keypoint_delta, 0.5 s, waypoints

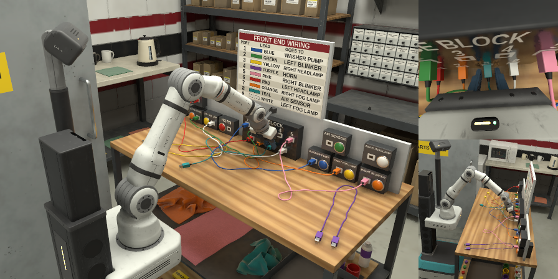R 266 704 1503, 39 83 40, 71 1 -71, 29. Base. Camera 748, 0 41 91, 100 0 0

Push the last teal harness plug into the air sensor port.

R482463483497501500493501509 B500500500
